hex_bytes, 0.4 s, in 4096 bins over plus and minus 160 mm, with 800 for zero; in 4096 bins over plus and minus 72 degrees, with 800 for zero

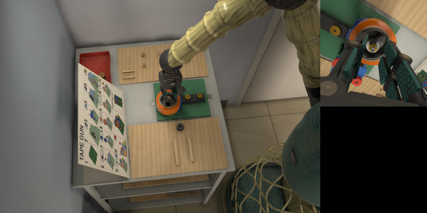R 29 1139 658, -1 100 -1, -95 -1 -32, 30. Base. Camera 1286, -1 89 46, 100 1 0

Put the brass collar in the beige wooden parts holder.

78E8117DE800805868BB0800800800
